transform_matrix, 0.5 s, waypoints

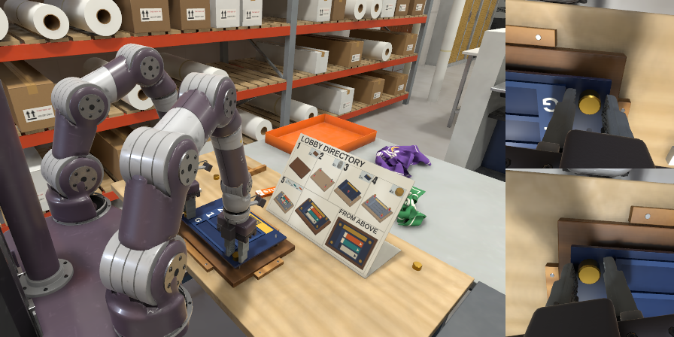R 366 -26 67, 0 0 -100, -26 97 0, 32. L 367 229 68, 0 0 -100, 9 100 0, 32. Base. Camera -77 -593 714, 58 67 -47, 76 -65 2
right matrix: -0.966 -0.259 -0.001 0.366 -0.259 0.966 -0.003 -0.026 0.002 -0.003 -1.000 0.067; gripper: 0.032
left matrix: -0.996 0.093 0.003 0.367 0.093 0.996 0.000 0.229 -0.003 0.000 -1.000 0.068; gripper: 0.032
base: 0.000 0.000 0.000

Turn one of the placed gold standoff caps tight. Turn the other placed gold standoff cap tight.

right matrix: -0.974 -0.226 -0.003 0.366 -0.226 0.974 -0.004 -0.026 0.004 -0.004 -1.000 0.067; gripper: 0.000
left matrix: -0.992 0.124 0.007 0.367 0.124 0.992 0.004 0.229 -0.006 0.005 -1.000 0.068; gripper: 0.000
